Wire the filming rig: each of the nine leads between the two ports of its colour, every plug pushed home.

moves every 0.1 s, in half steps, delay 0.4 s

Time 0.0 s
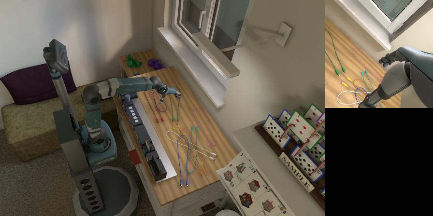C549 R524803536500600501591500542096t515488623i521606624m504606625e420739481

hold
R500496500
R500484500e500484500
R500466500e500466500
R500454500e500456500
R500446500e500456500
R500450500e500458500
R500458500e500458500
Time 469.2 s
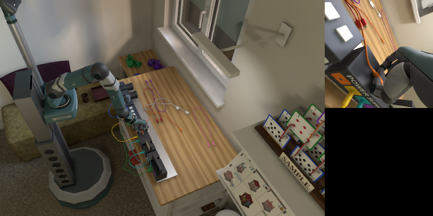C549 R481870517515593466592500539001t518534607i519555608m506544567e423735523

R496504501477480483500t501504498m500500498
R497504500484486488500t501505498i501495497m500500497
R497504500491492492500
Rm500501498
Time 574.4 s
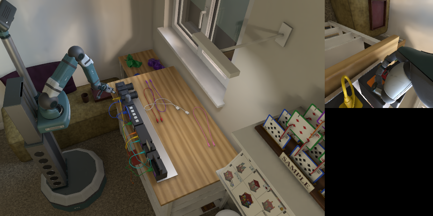C549 R418880624580559509462539584000t517538605i520554607m507545562e375749579

R447460446491526532500t500500499
R448454441489536536500t500501500i500499500
R453454437488542537500
R462460435488546535500i500499500
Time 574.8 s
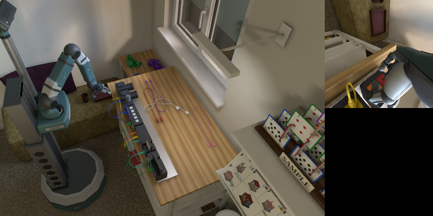C549 R409876619576564506459541582020t517523607i518571608m507544572e370742575

R480470435490548531500
R494478433491552526500t500501500i500499500
R507484432494554524500
R516490433496554520500
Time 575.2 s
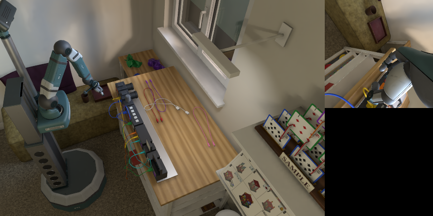C549 R397867605557581485469538587019t517523606i517570608m507544574e362730564

R517492434496554517500
R517492434496556517500
R517490434496556517500
R517492434496554517500
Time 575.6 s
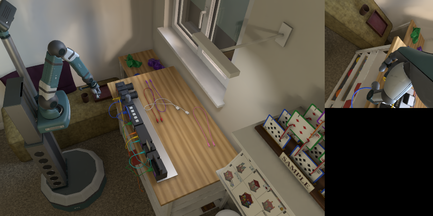C549 R393863592533588466492539592018t517524606i517570608m507544574e359724554

R515494436496554514500
R515494436498556513500
R515498439499556511500
R517504440501556507500
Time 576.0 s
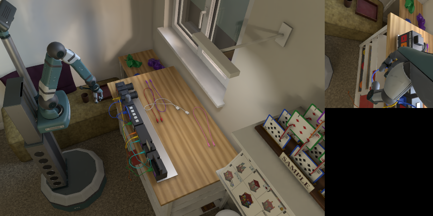C549 R395861577500590455528543586017t517524606i517569608m507544574e361722547

R517510440503556503500
R517514440504556502500
R518514442504556502500
R518514442504556502500
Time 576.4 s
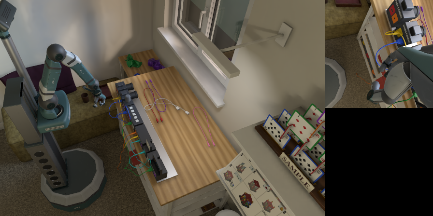C549 R396860564473588460556548567017t517524606i517569608m507544574e363721541

R518514442504556502500
R515514441504556499500
R515516441504556499500
R515516441504556499500
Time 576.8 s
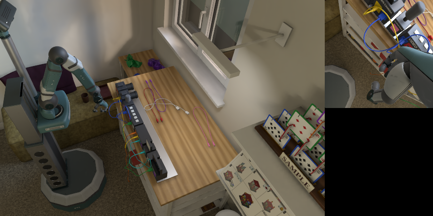C549 R399862552457588477579548539017t517524606i517569608m507544574e367722536

R515514441504556499500
R514518440504556499500
R512532441504556499500
R509548441504556499500
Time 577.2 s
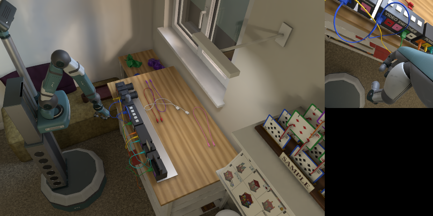C549 R402866541452588501588548504017t517524606i517569608m507544574e372723530

R508568440504556499500
R507586441506554498500
R507596441505556496500
R507602441505554496500
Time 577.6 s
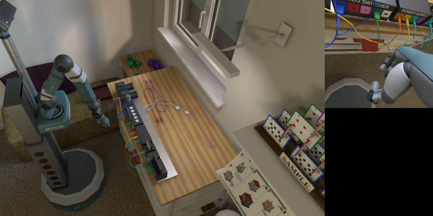C549 R405870531458587524582548469017t517524606i517569608m507544574e378726523

R506606447505546496500
R508610458503536495500
R513618470501524492500
R516622478498512491500
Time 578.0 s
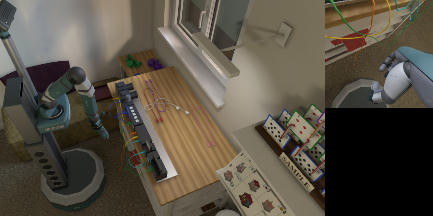C549 R408887519473586542563549440017t517524606i517569608m507544574e395740513

R515618484499506493500
R515608487499504493500
R511580491498504494500
R506550492499502496500
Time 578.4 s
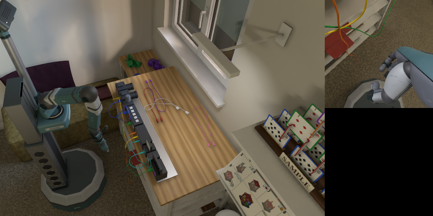C549 R410908512487586550546550426017t517524606i517569608m507544574e410765502

R503522495
R500506497
hold
hold
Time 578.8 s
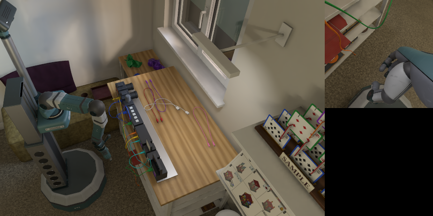C549 R414934509494587550544547423017t517524606i517569608m507544574e416789499

hold
hold
hold
hold
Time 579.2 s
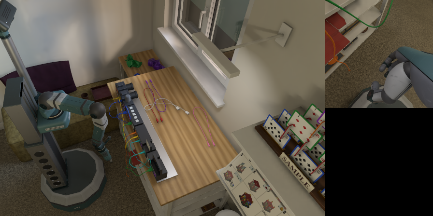C549 R415937508495587549544546423017t517524606i517569608m507544574e416792499

hold
hold
hold
hold
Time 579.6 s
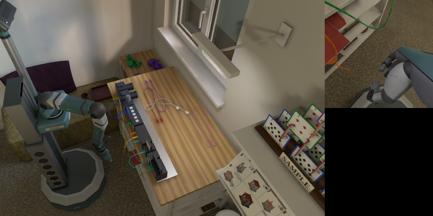C549 R415937508495587549544546423017t517524606i517569608m507544574e416792499

R500504500
R500512500e500512500
R500518500e500518500
R500522500e500524500
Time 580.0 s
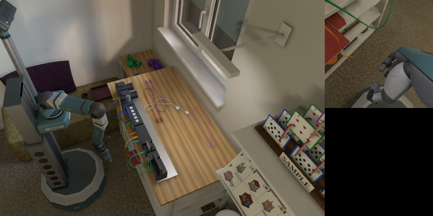C549 R415937508495587549545546423017t517524606i517569608m507544574e416792499

R500528500e500528500
R500536500e500536500
R500542500e500542500
R500546500e500546500
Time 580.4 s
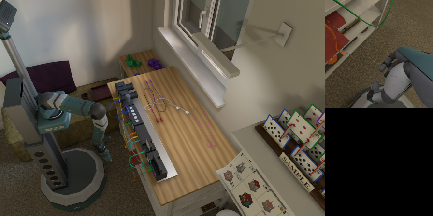C549 R415939508495587549544546423017t517524606i517569608m507544574e416794499

R500548500e500550500
R502548499e500550500
R502546499e500546500
R500542500e500542500
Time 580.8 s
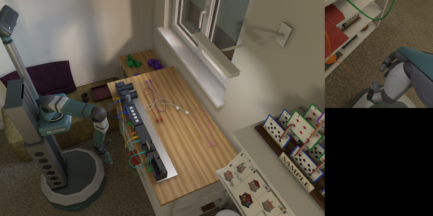C549 R415947508495587549544546423017t517524606i517569608m507544574e416802499

R500540500e500542500
R500538500e500538500
R499536498e500536500
R499536498e500536500
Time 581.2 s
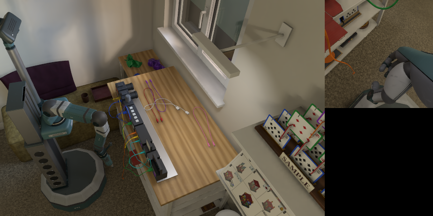C549 R415956508495587549545546423017t517524606i517569608m507544574e416812499

R500536500e500536500
R500536500e500538500
R500534500e500534500
R500532500e500532500
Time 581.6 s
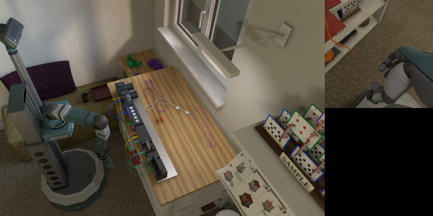C549 R415966508495587549545546423017t517524606i517569608m507544574e416821499

R500532500e500532500
R500532500e500532500
R500530500e499530498
R500534500e500534500
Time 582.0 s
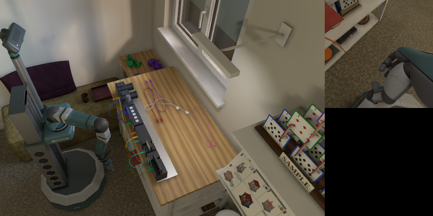C549 R415973508495587549544546423017t517524606i517569608m507544574e416828499

R500538500e500538500
R500536500e500536500
R500532500e499532498
R500534500e500536500
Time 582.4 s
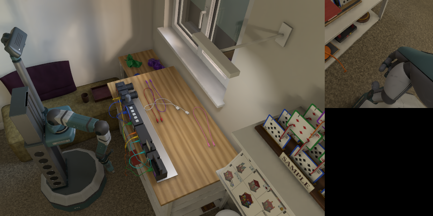C549 R415980508495587549545546423017t517524606i517569608m507544574e416835499

R500534500e500536500
R500534500e500534500
R500532500e500532500
R500532500e500532500
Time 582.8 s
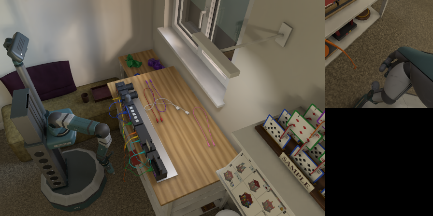C549 R415988508495587549545546423017t517524606i517569608m507544574e416843499

R500530500e500530500
R500530500e500530500
R500530500e500530500
R500530500e500530500
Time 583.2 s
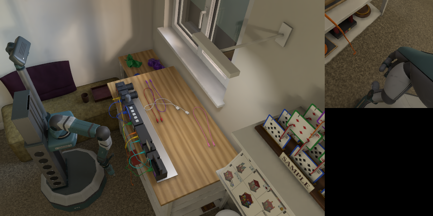C549 R415996508495587549544546423017t517524606i517569608m507544574e416850499

R500530500e500530500
R500530500e500530500
R499528498e499530498
R499530498e499532498
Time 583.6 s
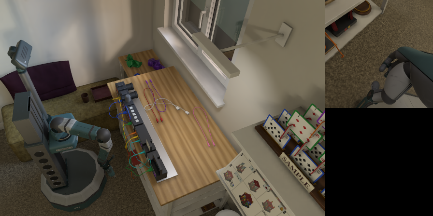C549 R415999508495587549545546423017t517524606i517569608m507544574e416857499

R500534500e500534500
R500534500e500534500
R500532500e500534500
R500532500e500532500
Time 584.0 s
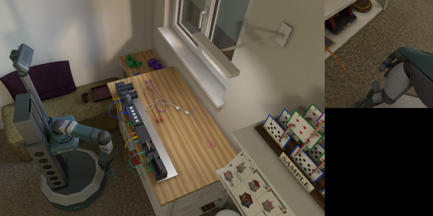C549 R415999508495587549545546423017t517524606i517569608m507544574e416864499

R500532500e500532500
R500530500e499530498
R500532500e500534500
R500534500e500534500
